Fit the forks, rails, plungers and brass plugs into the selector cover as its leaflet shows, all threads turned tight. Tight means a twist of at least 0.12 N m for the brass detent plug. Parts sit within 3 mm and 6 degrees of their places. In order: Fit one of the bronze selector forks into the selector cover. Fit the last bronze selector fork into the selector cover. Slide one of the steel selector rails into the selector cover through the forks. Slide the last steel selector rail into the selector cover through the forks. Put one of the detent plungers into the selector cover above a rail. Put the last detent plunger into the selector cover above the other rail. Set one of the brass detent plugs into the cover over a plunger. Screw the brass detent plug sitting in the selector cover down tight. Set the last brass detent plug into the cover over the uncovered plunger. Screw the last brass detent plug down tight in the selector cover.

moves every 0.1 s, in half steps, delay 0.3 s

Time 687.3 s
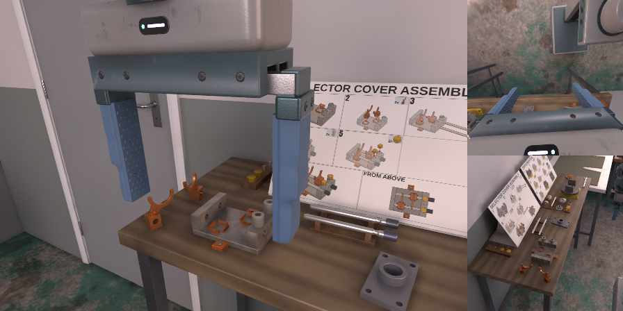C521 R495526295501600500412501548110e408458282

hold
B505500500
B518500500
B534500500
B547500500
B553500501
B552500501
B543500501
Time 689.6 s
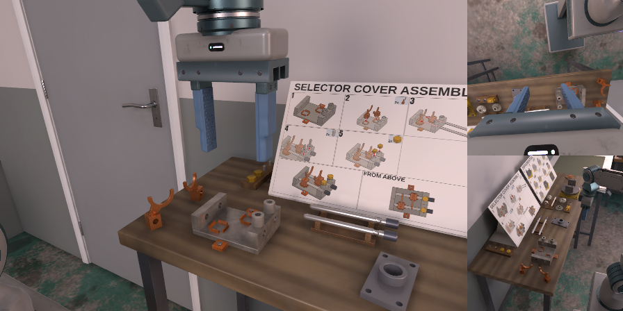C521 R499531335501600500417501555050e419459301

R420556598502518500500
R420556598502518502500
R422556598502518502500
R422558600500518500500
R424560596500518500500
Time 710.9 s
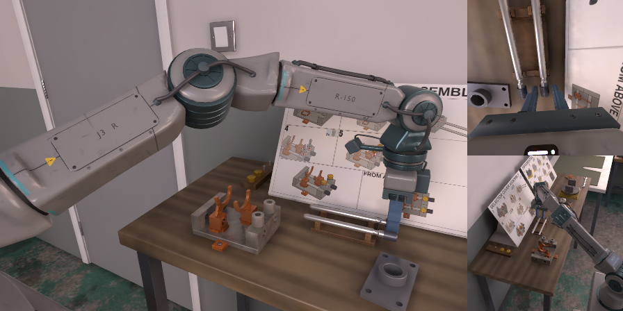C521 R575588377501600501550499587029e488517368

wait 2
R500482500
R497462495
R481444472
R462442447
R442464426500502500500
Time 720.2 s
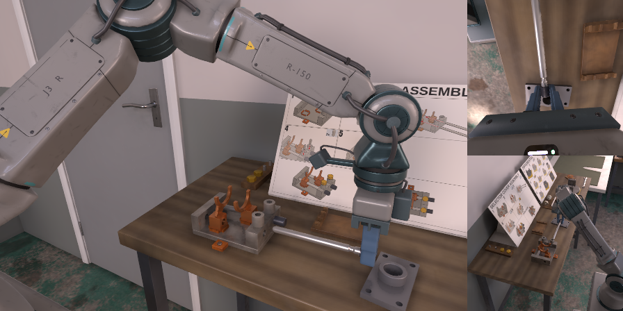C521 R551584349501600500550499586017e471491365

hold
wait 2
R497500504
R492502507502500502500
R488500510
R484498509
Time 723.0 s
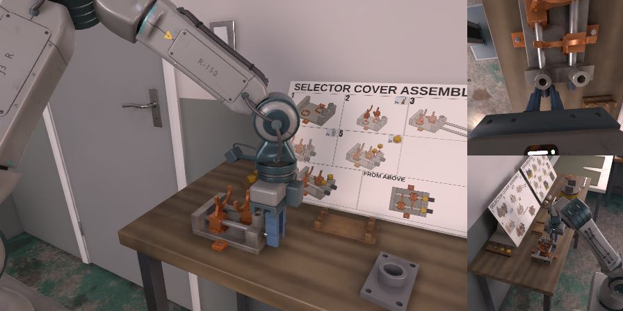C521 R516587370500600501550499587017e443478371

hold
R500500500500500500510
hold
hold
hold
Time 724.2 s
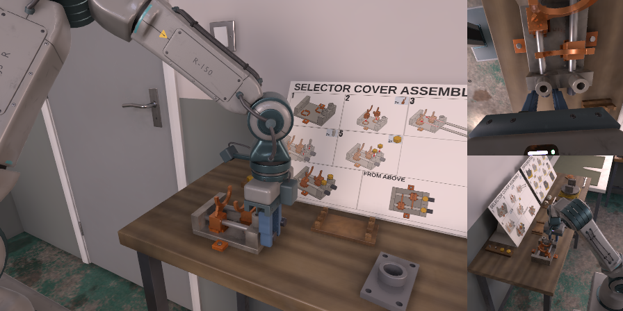C521 R516586370500600500550500586027e442477370

R501418513500500500491e471480482
R502430549500496500500
R502446588500492500500
R504464617500490500500
R506478628500490500500
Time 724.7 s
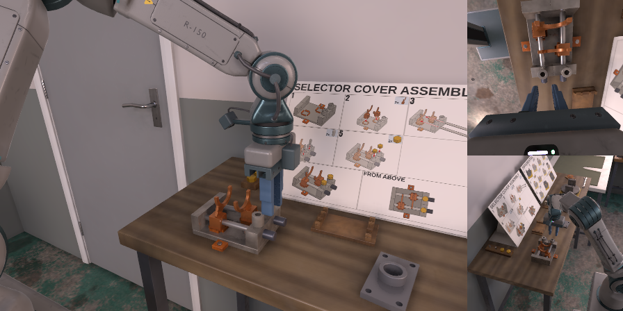C521 R516569371501600501550499586025e436472365

R505488632500488502500
R505490632500488500500
R507490632502490500500e519552557
R504490634502490500500e523560558
R504494634500488500500
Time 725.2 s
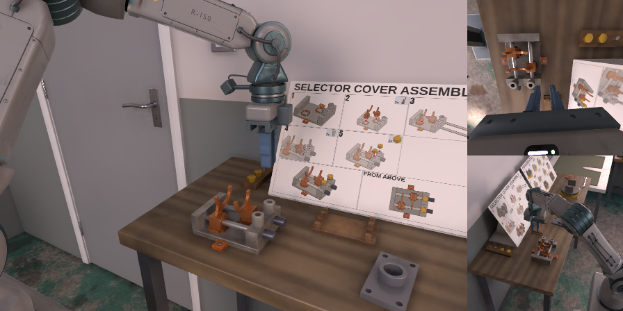C521 R517560399500600500543500590018e436478374

R505496632500488498500
R506506628502488498500
R505522620502490500500
R504548587502494500500
R503568552502496500500
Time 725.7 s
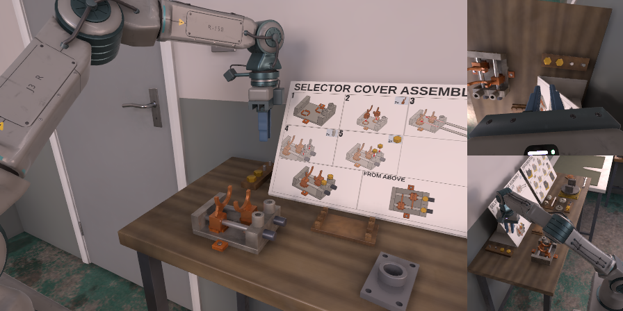C521 R519557434500600500533500594018e443494388

R501576523
R503574507
R500558498
R500536498
R500516500
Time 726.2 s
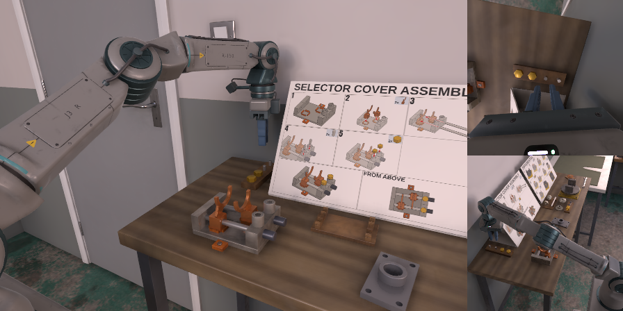C521 R520570454500600500528500596018e453512396

hold
hold
hold
hold
R502516500
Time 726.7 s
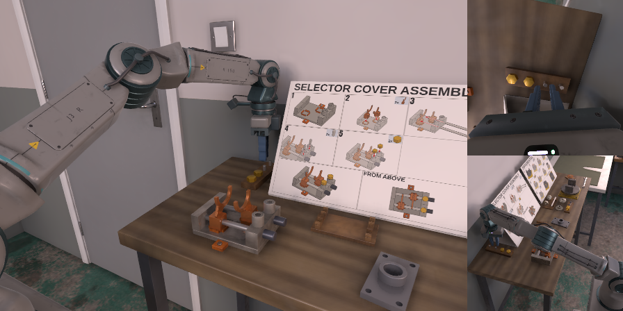C521 R520579454500600501528499596018e452513397

R502532500
R502538500e496518511
R500530498
R500516500
hold
hold
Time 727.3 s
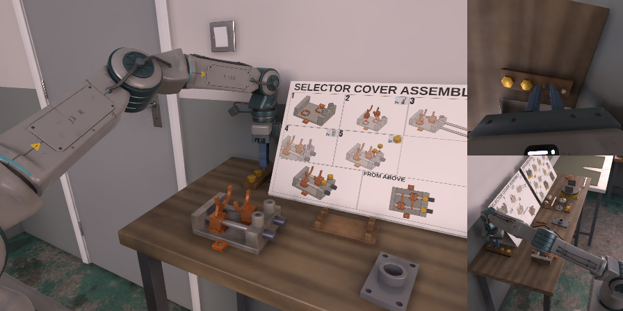C521 R521585454500600501528499596018e452515398

R500500498500500500482
hold
hold
hold
hold
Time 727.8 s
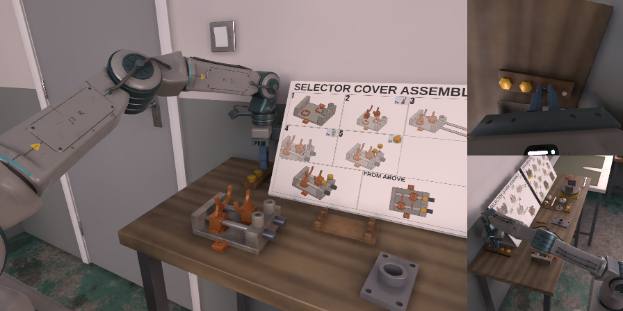C521 R521586454500600501528499596009e452516399

hold
R500482500
R500462500
R500442500
R500434500
R495432493
R490436481
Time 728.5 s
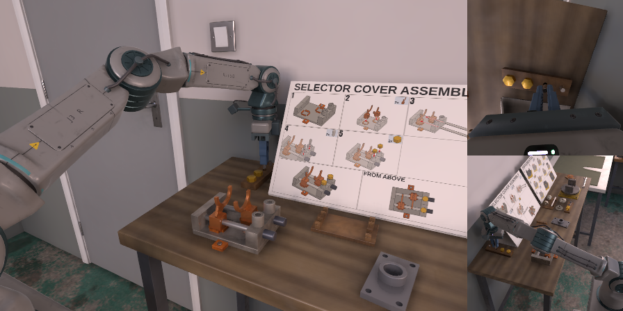C521 R521581454500600501528499596009e452515398

R483430466
R480428449498498500500
R480442418500494500500
R483464388500490500500e442414453
R487486368500488502500e448418444
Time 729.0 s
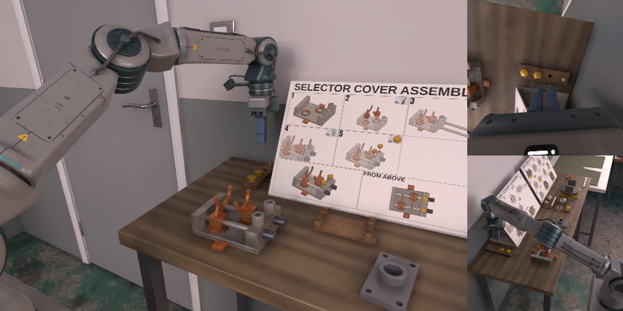C521 R518564449500600501528499596009e449506394

R492500365498486502500
R494508364498484500500
R494510364498484500500
R494512364498484500500
R495514368498484500500
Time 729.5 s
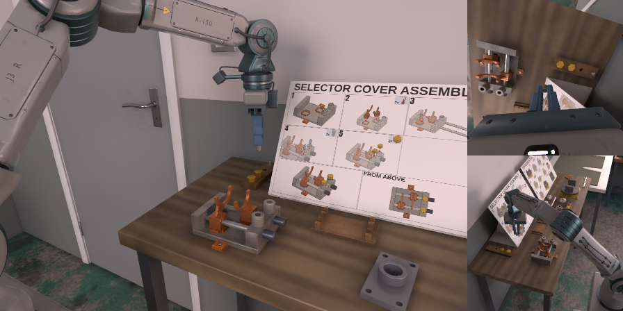C521 R514558419500600501518499598009e437484382

R498516383498486500500
R504520405498488502500
R513532450498492502500e515502497
R521538490500494500500e520518523
R519532514
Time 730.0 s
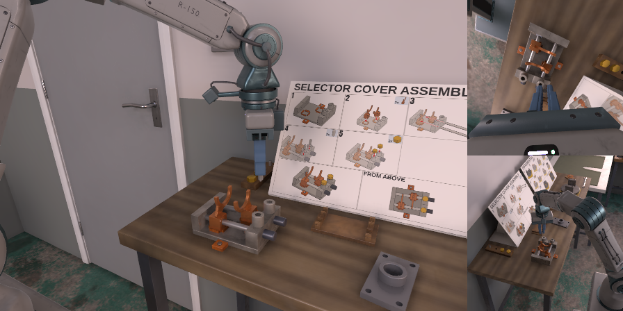C521 R512561386501600501504499600009e433470364

R515520517
R508510510
hold
hold
hold
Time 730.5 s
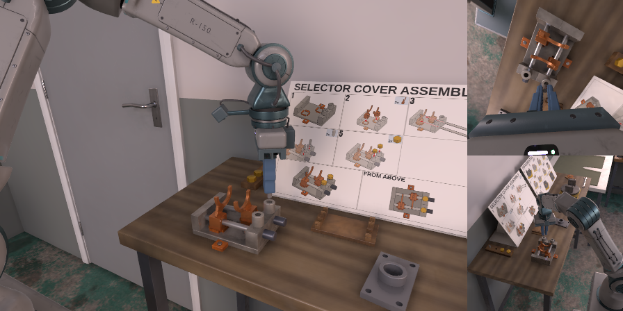C521 R516569384500600501500499600009e437473366

hold
R500510502
R500522502
R500530502
R500526500
R500518500
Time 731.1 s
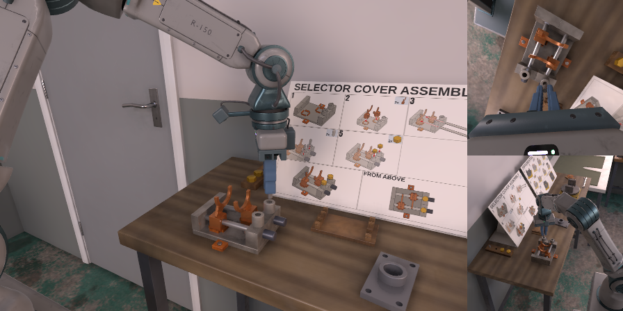C521 R516570384500600501500499600009e438474367

hold
hold
hold
R500500500498500500510
hold
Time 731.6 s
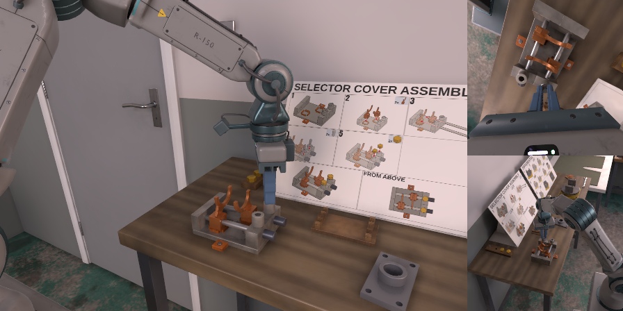C521 R516575384500600501500499600009e439475369

hold
hold
hold
hold
R499488496
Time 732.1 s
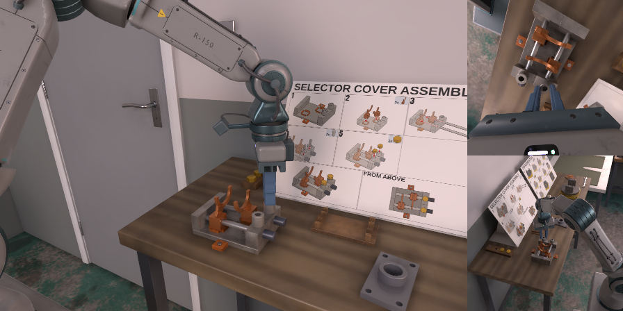C521 R516575385501600500500500600019e439475369

R496478491
R485466483
R477464481500498500505
R480466516503494496500
R489476561501492494500
R499488604502490492500
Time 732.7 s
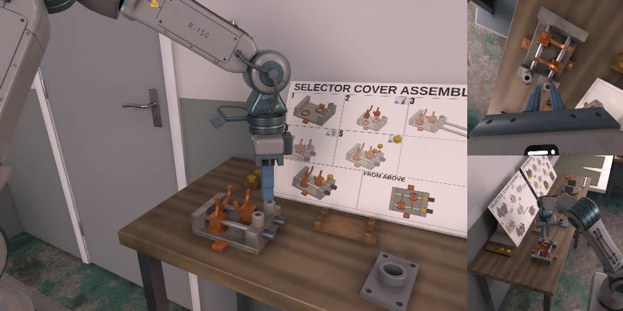C521 R514569382501600500500500600024e436472365

R505496624502488490500
R507498630502488490500
R507500632502488490500e497544565
R507504632502488490500
R511506631502488488500
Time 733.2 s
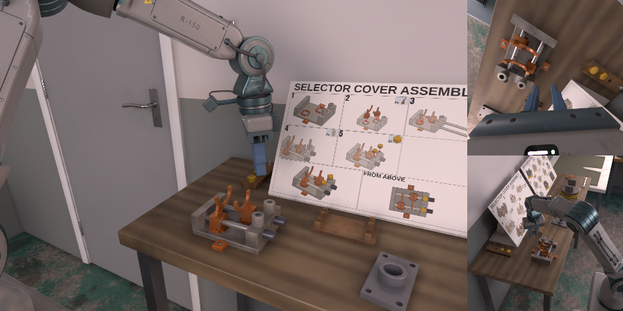C521 R513565403507600502492499600024e433474369

R514510628502488490500
R516516628502490490500
R521526623502490492500
R526536612502492492500
R529544586501494494500
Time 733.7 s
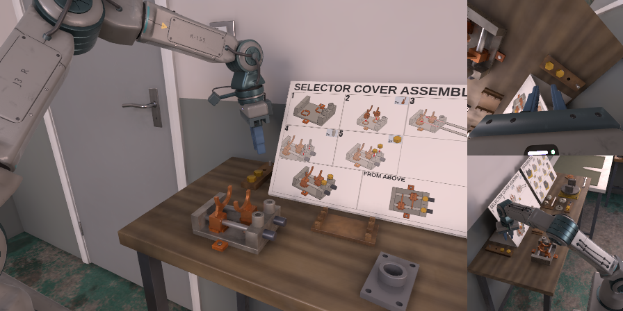C521 R516567437515599504481499598024e435487386

R528544561
R523536536
R517524518
R507510508
hold
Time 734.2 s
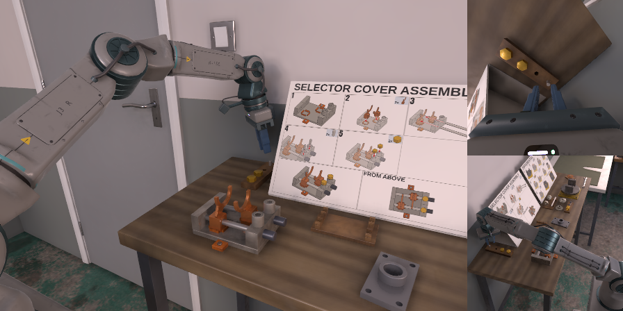C521 R523576460520598504476500597024e446509398

R500500500
hold
hold
R504518501
R508534502502500500500
R510540502
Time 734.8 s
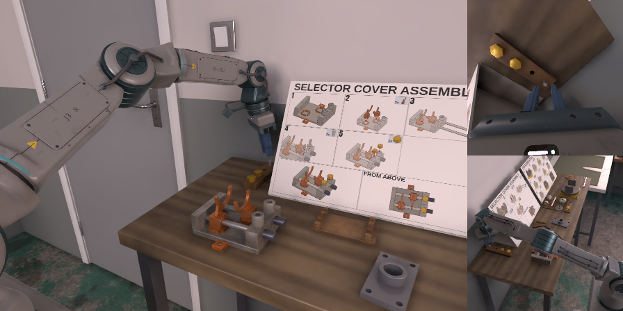C521 R524579462520598505477500597024e449513399

R506530501
R502516500
hold
hold
R500500500500500500476
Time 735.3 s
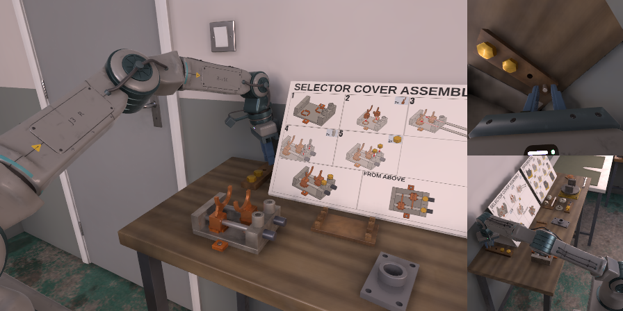C521 R526586462519598506477499597024e450516400

hold
hold
hold
hold
hold
R500482500
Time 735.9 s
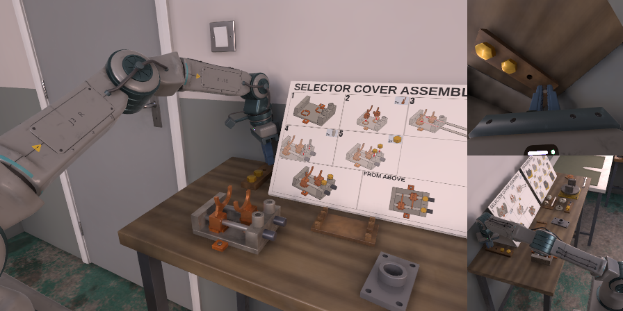C521 R526586462519598506477499597009e450516400

R500462500e496492497
R498430500e495484493
R493410496
R489404485500498500500
R487414465
R486434430500494500500
R483452394500492500500
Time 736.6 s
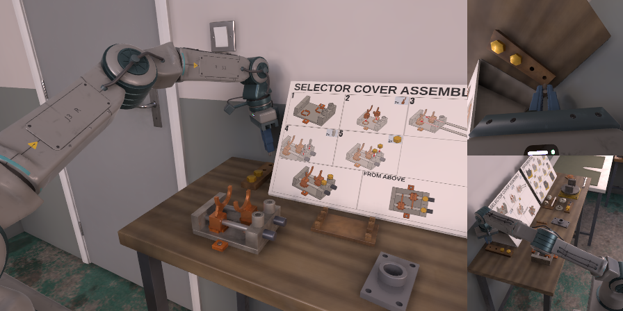C521 R525574462520598506476499597009e449513398

R480470373498490500500
R479482369498488502500
R481492369498488502500
R483494368498488500500e467428424
R481494369498488500500e470436420
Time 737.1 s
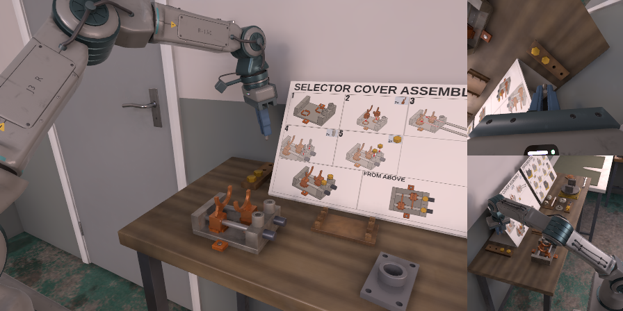C521 R520558439520598508470499595009e436485383

R481496369498488500500e477442415
R483502370498490502500
R483508370498490502500
R483516376500490500500
R484526384500490500500
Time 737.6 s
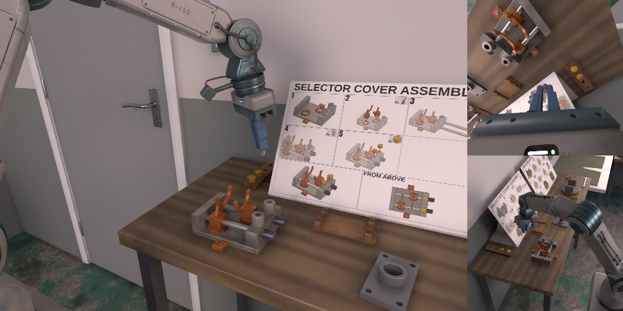C521 R515556408519598509460499592009e429470365

R487540407498492500500
R491548437498494500500
R494542468
R499528485
R499514496
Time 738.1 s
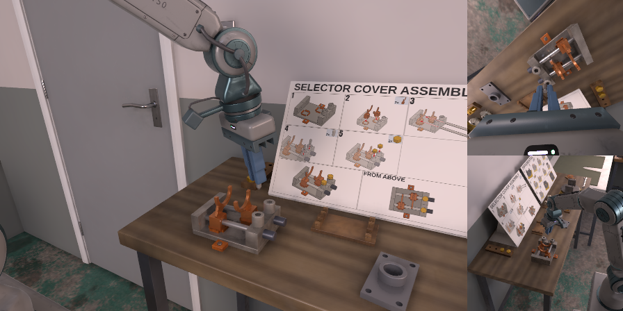C521 R511562378519598510452500588009e428462345

hold
R500500500
hold
hold
R500512500500500502500
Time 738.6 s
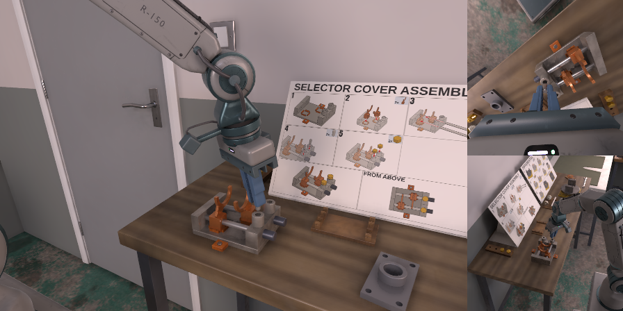C521 R510569373518598510451500587009e429462345

R500524500
R502528502
R500524500
R500516500
hold
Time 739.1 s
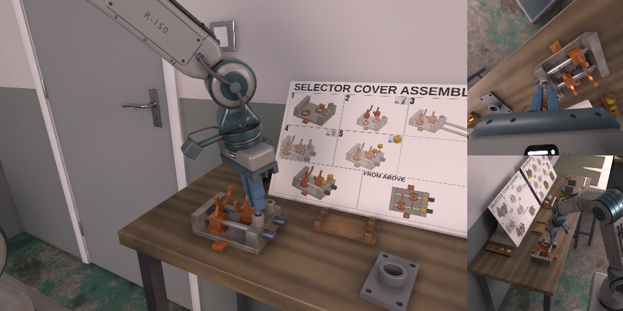C521 R510572373518598510451500587009e430463347

hold
hold
R500498500500500500511
hold
hold
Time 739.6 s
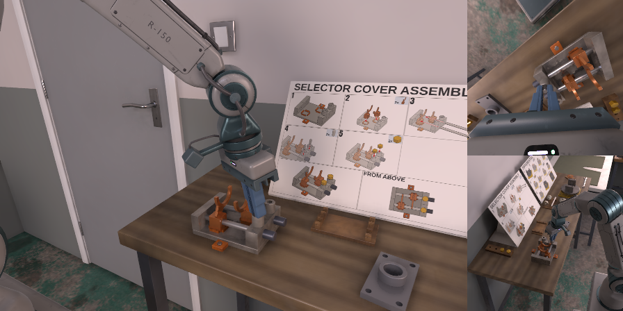C521 R510575373518598510451500587009e432464349

hold
hold
hold
R498482502500498500500
R496462509500496500500
R495450544500490500500
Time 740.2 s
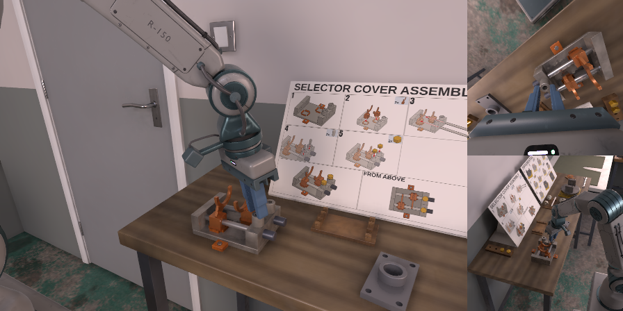C521 R510574373518598510451500587020e432464349

R495456583500480500515
R496476618498472500500e498518551
R497498632500468500500e507530573
R497514640500466500500
R497522638500468500500
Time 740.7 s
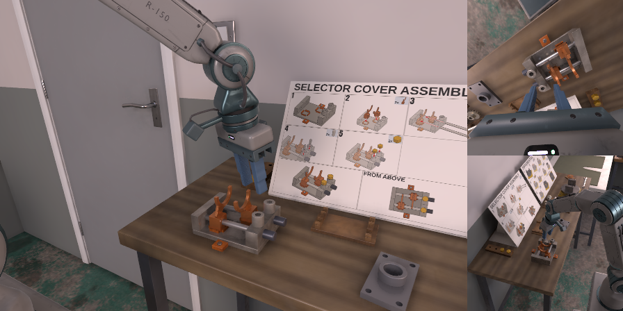C521 R509565385517598512442500582035e429463348

R498530635502468500500
R499538629502470500500
R502544605502476498500
R502544578502482498500
R502538547502490498500
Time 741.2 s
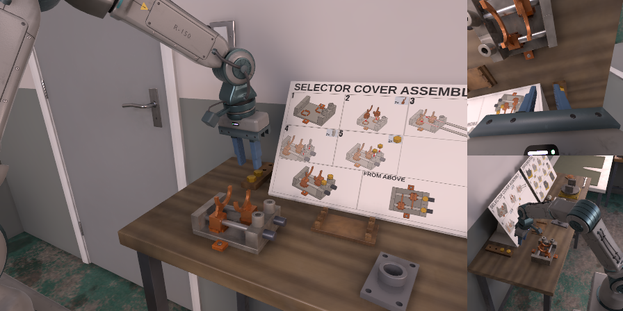C521 R509571424512598516420500559035e435476371

R505528524
R503516507502498500500
hold
hold
hold
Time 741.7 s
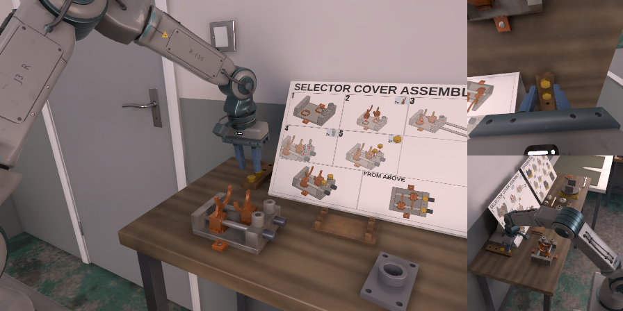C521 R510579436511598517415500552035e439483379

hold
R502516502500502500500
R503532505500504500500
R505538507
R503530505
R502516502
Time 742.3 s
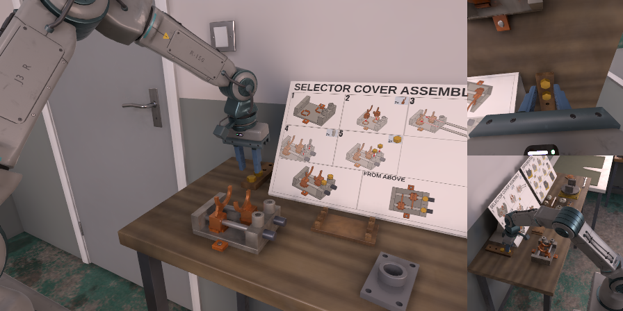C521 R510580436511598518415500552035e440483379

R500508500
hold
R500500500500500498466
hold
R500498500500500500500
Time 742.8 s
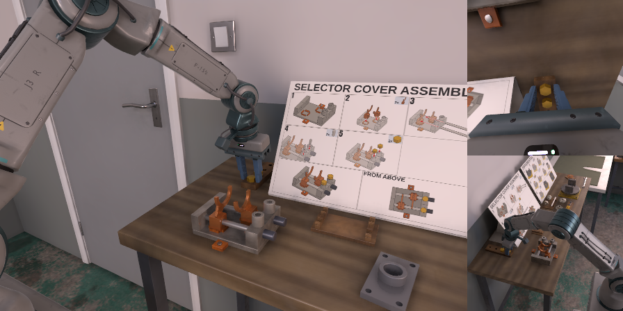C521 R510587437511598518415500553035e441486382

hold
hold
hold
R500482500
R499458496500498500500e486486491
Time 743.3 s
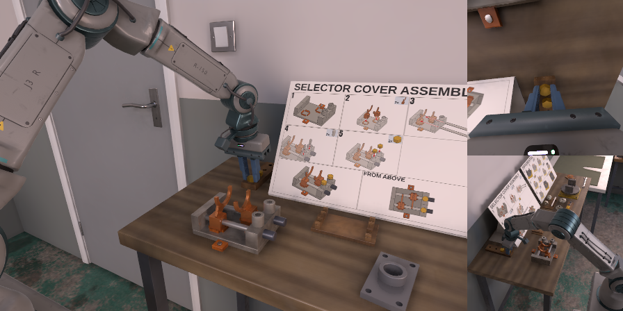C521 R510587437511598518415500553021e441486382

R497428477498486500500
R496410452496470501500
R499414416494446501500
R501434388491426502500
R500456373491414502500
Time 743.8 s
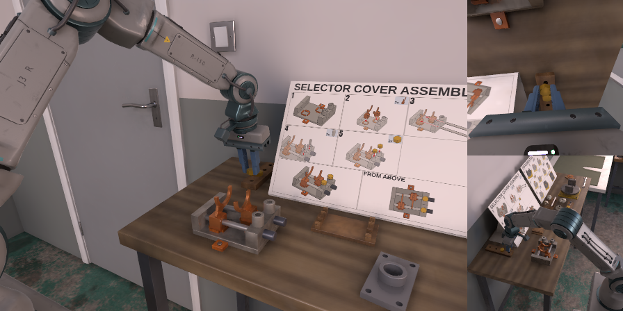C521 R510577434510598518412501547021e439480376

R501472369495408503500
R501486369497406504500
R503494370499408504500
R503502380501414504500
R502508392505422505500e512490464
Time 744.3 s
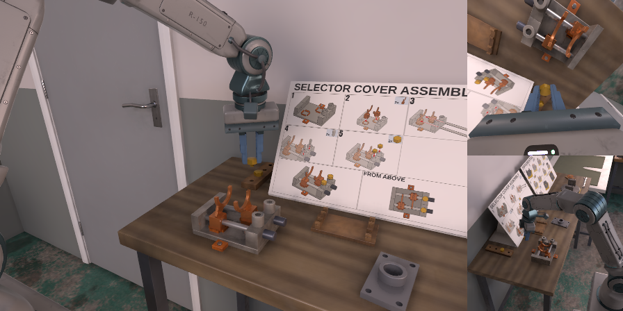C521 R509563407500599516401502487021e441469357

R501520416505438503500
R501530439504454503500
R502532464502472500500
R502526482500488500500
R499514494500496500500
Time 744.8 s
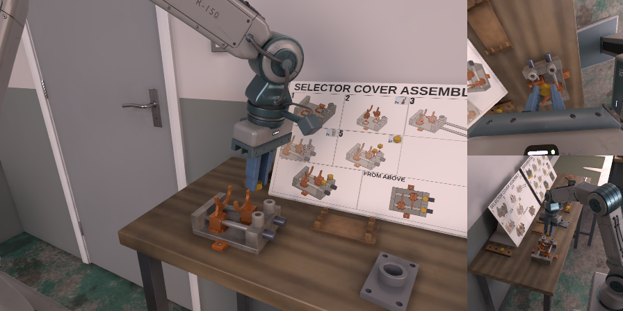C521 R510564378487598513434501425021e445465344

hold
R500500500
hold
hold
R502504500
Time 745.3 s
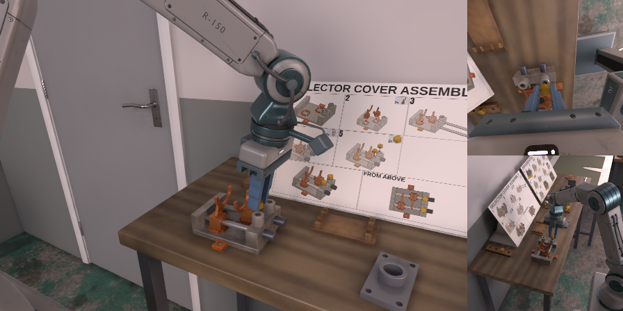C521 R510570373485598512445501417021e447466344

R502508500
R502514500
R500516498
R500512498
R500504500
hold
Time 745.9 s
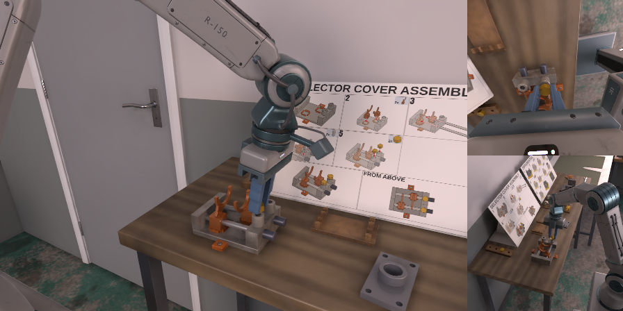C521 R510572373484598512445501417021e448467344

hold
R500502500498500500511
hold
R500500500
hold
hold
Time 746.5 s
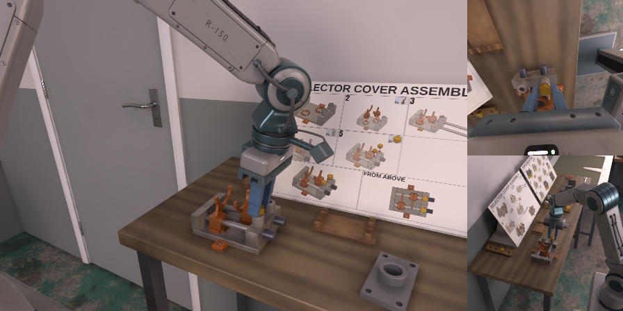C521 R510573373484598511445501417032e449467345

hold
R500500500495484487500
R498500500487462473500
R496500501490434471500
R498500502494412480500
R502500500498400489500
